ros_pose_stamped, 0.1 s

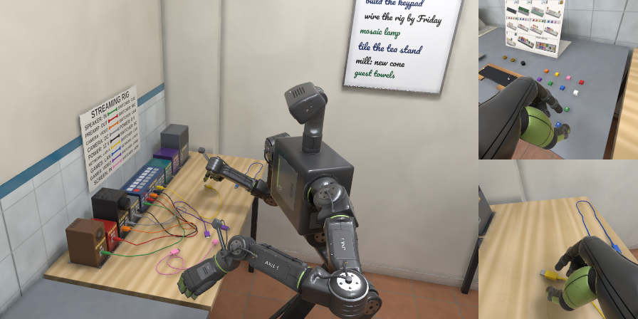R 226 -632 877, 35 -49 -80, -82 -57 0, 16, tips 15 25 124, 15 69 125, 7 44 74, -10 40 66, -22 39 59. L 473 216 981, 16 -46 -87, -95 -31 -1, 10, tips 15 -29 124, 15 -65 126, 6 -43 74, -10 -40 66, -21 -39 59. Base. Camera 630 1159 1826, -27 -87 -42, -96 28 4
right_pose: {position: {x: 0.2260, y: -0.6322, z: 0.8770}, orientation: {x: 0.841, y: -0.439, z: 0.281, w: 0.146}}
right_gripper: {position: 0.0162}
right_thumb: {thumb_x: 0.0148, thumb_y: 0.0250, thumb_z: 0.1240}
right_index: {index_x: 0.0147, index_y: 0.0687, index_z: 0.1250}
right_middle: {middle_x: 0.0066, middle_y: 0.0438, middle_z: 0.0740}
right_ring: {ring_x: -0.0099, ring_y: 0.0403, ring_z: 0.0660}
right_little: {little_x: -0.0215, little_y: 0.0389, little_z: 0.0594}
left_pose: {position: {x: 0.4734, y: 0.2156, z: 0.9808}, orientation: {x: 0.782, y: -0.570, z: 0.206, w: 0.145}}
left_gripper: {position: 0.0102}
left_thumb: {thumb_x: 0.0151, thumb_y: -0.0289, thumb_z: 0.1240}
left_index: {index_x: 0.0153, index_y: -0.0648, index_z: 0.1259}
left_middle: {middle_x: 0.0061, middle_y: -0.0434, middle_z: 0.0739}
left_ring: {ring_x: -0.0099, ring_y: -0.0403, ring_z: 0.0659}
left_little: {little_x: -0.0215, little_y: -0.0387, little_z: 0.0593}
base: {forward: 0.0000, left: 0.0000, turn_left: 0.000}

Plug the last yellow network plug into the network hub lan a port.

right_pose: {position: {x: 0.2233, y: -0.6374, z: 0.8691}, orientation: {x: 0.841, y: -0.439, z: 0.281, w: 0.146}}
right_gripper: {position: 0.0144}
right_thumb: {thumb_x: 0.0148, thumb_y: 0.0270, thumb_z: 0.1240}
right_index: {index_x: 0.0147, index_y: 0.0667, index_z: 0.1250}
right_middle: {middle_x: 0.0066, middle_y: 0.0437, middle_z: 0.0741}
right_ring: {ring_x: -0.0099, ring_y: 0.0403, ring_z: 0.0662}
right_little: {little_x: -0.0209, little_y: 0.0393, little_z: 0.0586}
left_pose: {position: {x: 0.4734, y: 0.2150, z: 0.9811}, orientation: {x: 0.782, y: -0.570, z: 0.206, w: 0.145}}
left_gripper: {position: 0.0098}
left_thumb: {thumb_x: 0.0144, thumb_y: -0.0295, thumb_z: 0.1240}
left_index: {index_x: 0.0151, index_y: -0.0645, index_z: 0.1259}
left_middle: {middle_x: 0.0059, middle_y: -0.0428, middle_z: 0.0734}
left_ring: {ring_x: -0.0099, ring_y: -0.0403, ring_z: 0.0651}
left_little: {little_x: -0.0213, little_y: -0.0386, little_z: 0.0592}
base: {forward: 0.0000, left: -0.0002, turn_left: 0.000}
